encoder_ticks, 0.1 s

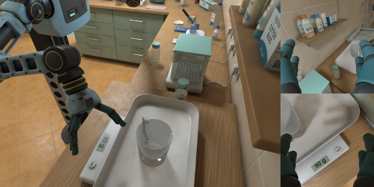R joints -5 73 13 105 -128 78 -44, 493 -541 190, 46 -31 -83, -58 -82 -1, 112, tips 19 -71 128, 19 71 128, -19 71 129, -19 -70 128. L joints 58 39 -26 129 -122 58 -78, 491 41 508, 68 -73 -7, -73 -65 -22, 112, tips 19 66 131, 19 -66 131, -19 -66 131, -19 66 131. Torso joints 785. Camera 690 -776 604, -22 70 -68, 95 30 0
1996,2879,2198,3243,588,2936,1550,112,19,-71,128,19,71,128,-19,71,129,-19,-70,128,2710,2489,1747,3516,661,2712,1156,112,19,66,131,19,-66,131,-19,-66,131,-19,66,131,785

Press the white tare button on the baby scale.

1856,2796,2321,3266,522,2934,1539,112,19,-71,128,19,72,128,-19,72,128,-19,-71,128,2711,2489,1746,3516,659,2712,1157,112,19,66,131,19,-66,131,-19,-66,131,-19,66,131,786
